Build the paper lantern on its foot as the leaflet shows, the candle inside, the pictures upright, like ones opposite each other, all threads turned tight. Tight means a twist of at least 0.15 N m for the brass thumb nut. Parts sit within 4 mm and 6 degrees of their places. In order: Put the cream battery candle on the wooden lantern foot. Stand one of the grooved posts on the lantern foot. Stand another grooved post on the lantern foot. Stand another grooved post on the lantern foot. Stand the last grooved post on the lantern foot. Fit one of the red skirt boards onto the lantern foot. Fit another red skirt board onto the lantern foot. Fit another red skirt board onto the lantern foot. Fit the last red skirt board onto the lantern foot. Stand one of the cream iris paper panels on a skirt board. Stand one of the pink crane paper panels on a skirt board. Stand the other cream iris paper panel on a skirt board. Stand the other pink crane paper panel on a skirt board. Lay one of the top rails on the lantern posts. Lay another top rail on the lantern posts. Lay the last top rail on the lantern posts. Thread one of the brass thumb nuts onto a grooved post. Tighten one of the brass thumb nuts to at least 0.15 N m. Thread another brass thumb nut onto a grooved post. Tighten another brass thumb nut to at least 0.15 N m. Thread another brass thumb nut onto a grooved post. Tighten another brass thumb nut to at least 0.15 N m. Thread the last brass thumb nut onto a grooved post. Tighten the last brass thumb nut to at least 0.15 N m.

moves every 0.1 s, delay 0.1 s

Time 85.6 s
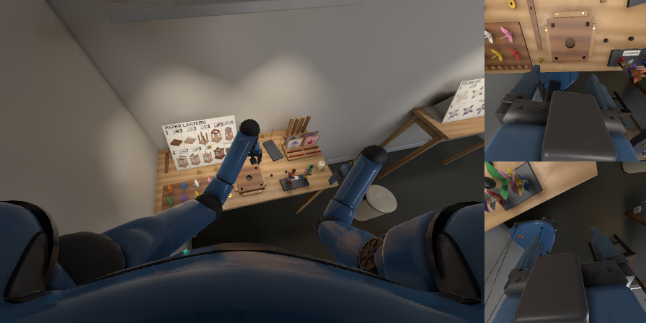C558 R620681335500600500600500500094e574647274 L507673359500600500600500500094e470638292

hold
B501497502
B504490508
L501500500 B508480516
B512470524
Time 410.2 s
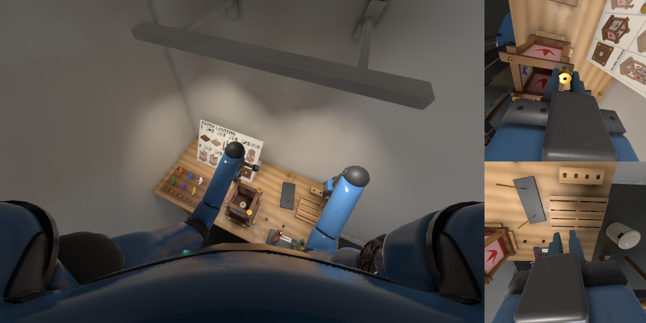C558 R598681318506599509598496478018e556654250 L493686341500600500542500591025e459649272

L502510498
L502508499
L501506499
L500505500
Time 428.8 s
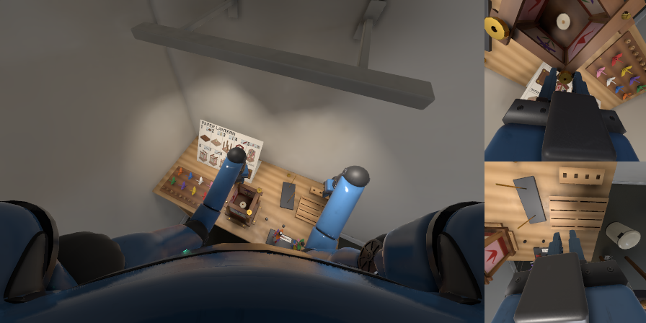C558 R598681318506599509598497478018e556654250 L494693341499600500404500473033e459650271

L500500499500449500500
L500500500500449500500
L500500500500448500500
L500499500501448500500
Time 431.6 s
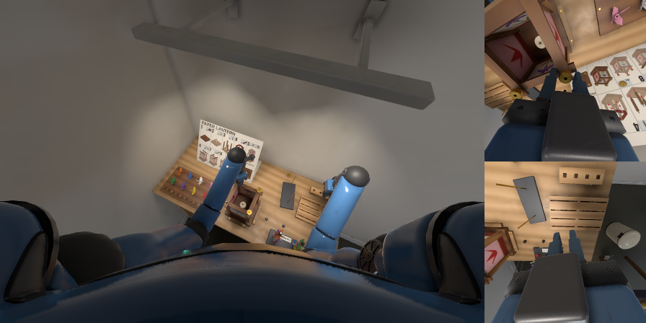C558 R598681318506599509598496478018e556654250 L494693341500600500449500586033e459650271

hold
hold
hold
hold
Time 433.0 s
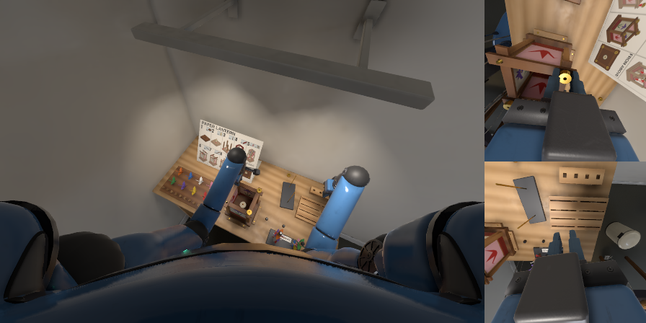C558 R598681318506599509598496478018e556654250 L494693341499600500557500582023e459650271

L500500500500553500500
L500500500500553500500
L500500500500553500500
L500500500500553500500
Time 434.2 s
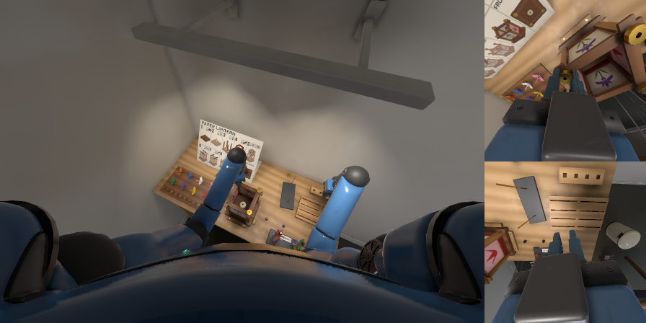C558 R598681318506599509598496478018e556654250 L494693341499600500510500400023e459650271

L500500499500553500500
L500500499500554500500
L501500499500550501500
L501500499500531501500
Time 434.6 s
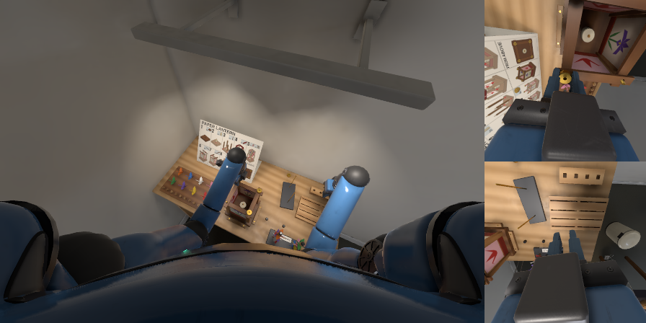C558 R598681318506599509598496478018e556654250 L494693341499600501437500422023e459650271

L500500499500512500500
hold
hold
L499500499499499500500
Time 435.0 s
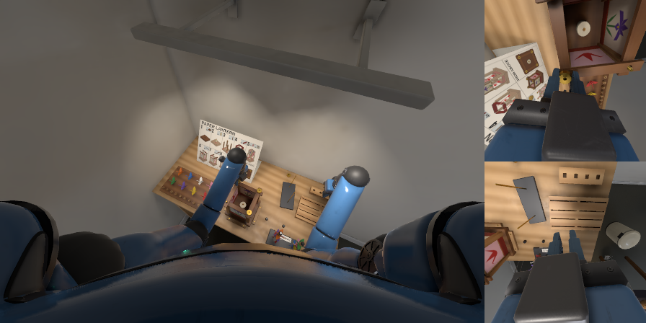C558 R598681318506599509598497478018e556654250 L494693341499600501430500429024e458650271

L500500499499497500512
L500500499500497500500
hold
hold
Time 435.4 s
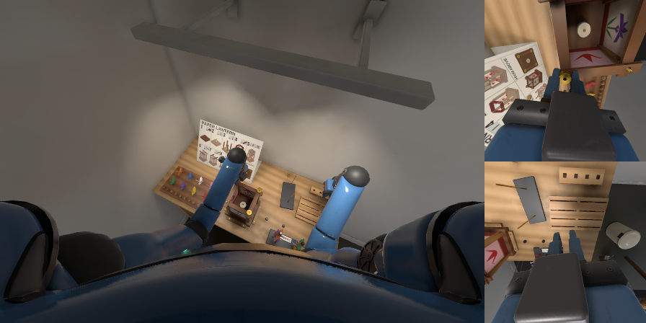C558 R598681318506599509598496478018e556654250 L494693341500600500432500426035e459650271

hold
hold
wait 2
R498501505500496500535 L500489500
R495503511499492500500 L498478499500499500500
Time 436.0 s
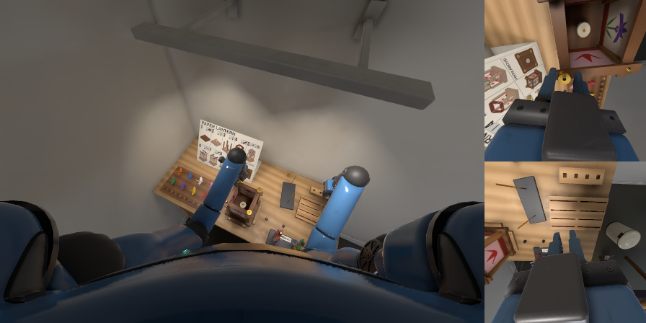C558 R598681319505599509598496481018e557654251 L494691341500600500432500427036e459650271

R492505517499488501500 L488475495502495499500
R491506521499485501500 L477479491504490498500
R490506523499483501500 L466490486503486498500
R489506524498482500500 L459500483502483499500
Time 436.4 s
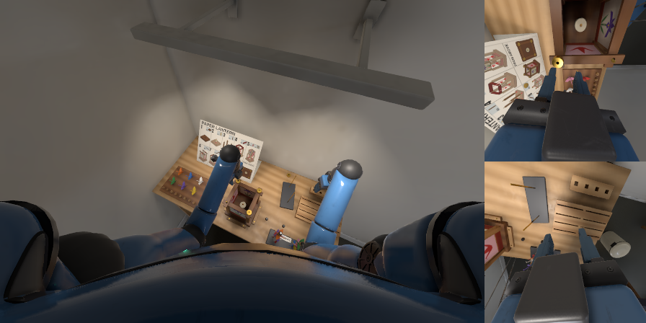C558 R594684328502600508600498502053e559653256 L485682337502600505443505418036e454652265

R489506525498482500500 L456504481501482499500
R490506525499482500500 L456505481500481500500
R490506524499482501500 L457506482499481500500
R490507524499482501500 L457506482499482500500
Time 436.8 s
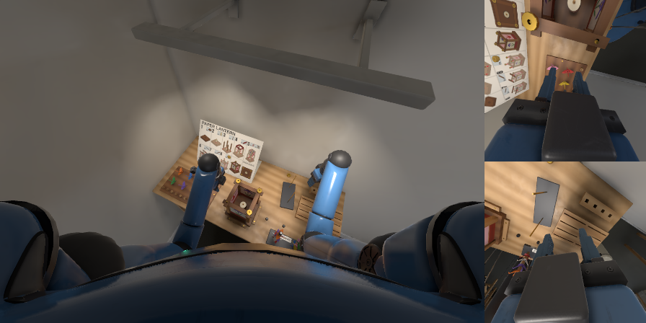C558 R590687339500600506595498530053e561652265 L466685329502600506468506405036e448654253

R490507525499482500500 L457505482498482501500
R490506524499482500500 L458505482498481501500
R490506524499482500500 L457505482498481500500
R490506524499482499500 L457505482498482500500
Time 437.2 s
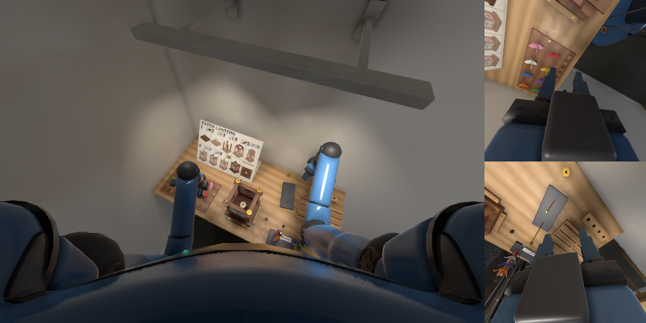C558 R585690350499600503583499555053e562649274 L447687321501600504496504400036e446654243

R490506525499482499500 L457505482497482501500
R491507525499482500500 L457505483497482501500
R491507525499482500500 L457505482498482500500
R491509524499482499500 L457505482499482500500
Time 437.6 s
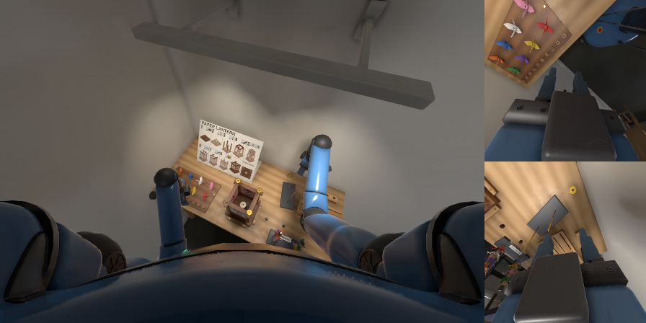C558 R581693361499600501565500576053e563645284 L428689313501600500524500403036e448654239

R491519524499483499500 L458505483500482501500
R490530524500483499500 L461505484500483501500
R492538520501485500500 L470504487499487501500
R494540515501489500500 L480502492499492501500
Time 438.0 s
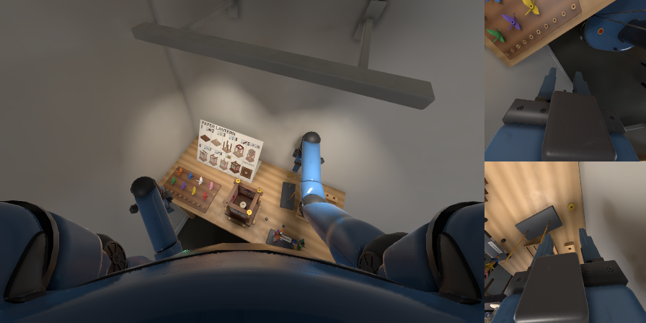C558 R577706371500600499543501590053e563640293 L412691306501600500547500412036e450654239

R496533508501494500500 L490501496500496501500
R499523503
R500511500
R500503499
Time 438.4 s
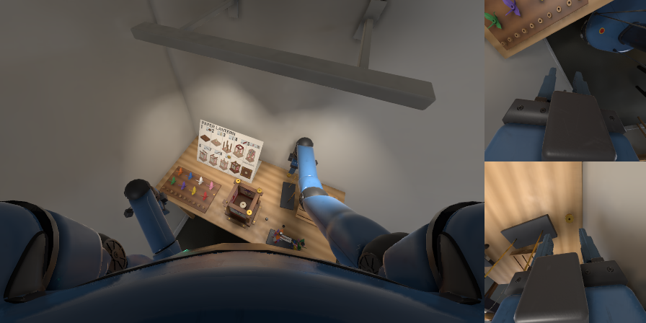C558 R576716373500600500538500592053e562638297 L409691305500600500550500413036e450654239

R500500499500500500500
hold
hold
hold
hold
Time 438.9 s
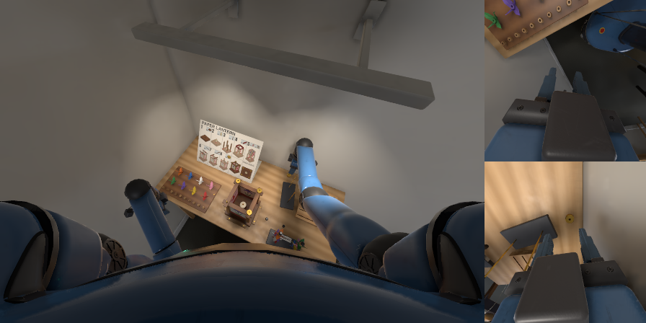C558 R576716373500600500538500592053e563638297 L409691305500600500550500413036e450654239

R500500500
hold
hold
hold
R500504500e500505500 L500505500e499505501
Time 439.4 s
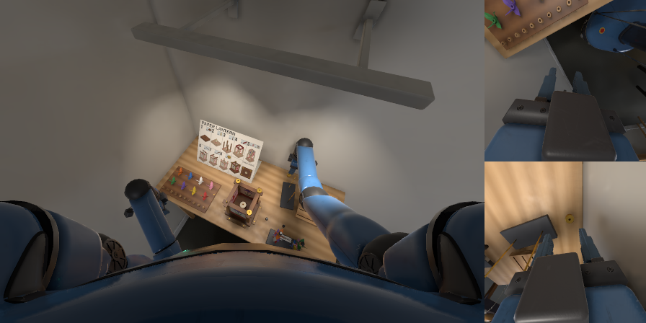C558 R576716373500600500538500592053e563638297 L409691305500600500550500413036e450654239

R500512500e500513500 L500513500e499513501
R500520500e500519501 L500520500e500519501
R500525501e500520502 L500524500e500521500
R500526501e500520502 L500525500e500521499
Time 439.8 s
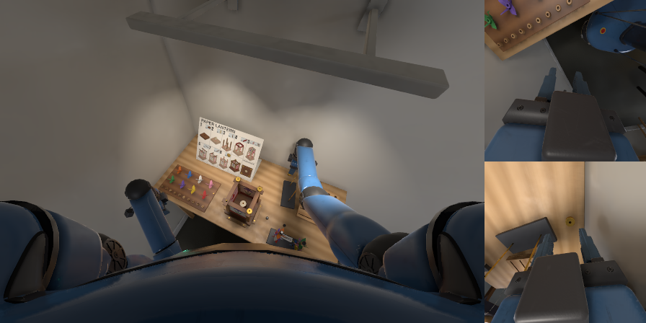C558 R576718374500600500538500592053e563637298 L409692305500600500550500413036e450654239

R500523500e500520501 L500523500e500521500
R500520500e500521500 L500521500e500520500
R500516499e500521498 L500517499e499520501
R500510499e499520497 L500510499e499518502
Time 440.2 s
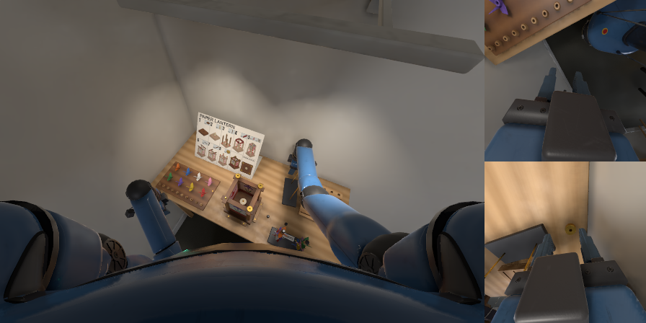C558 R576718373500600500538500592053e563637298 L409692305500600500550500413036e450654239

hold
hold
R500500500 L500500500
hold
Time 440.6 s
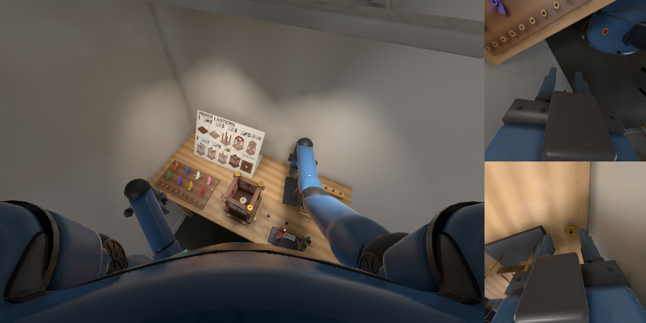C558 R576716374500600500538500592053e563637297 L409691305500600500550500413036e450654240

hold
R501509500
R503517500
R502517501
